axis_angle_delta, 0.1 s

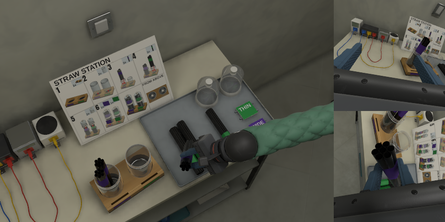R 710 -68 267, 48 49 -73, 84 0 55, 33. L 656 419 244, 97 -19 -12, -18 -98 8, 110. Base. Camera 379 234 1407, 39 -27 -88, -59 -81 -2

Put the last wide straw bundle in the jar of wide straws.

right position: -0.1 5.7 3.3; rotation: 0.78 0.41 -0.47 16.1; gripper: 2.1
left position: 0.0 0.0 0.0; rotation: 0.49 -0.78 -0.38 0.1
base: 0.0 0.0 0.0
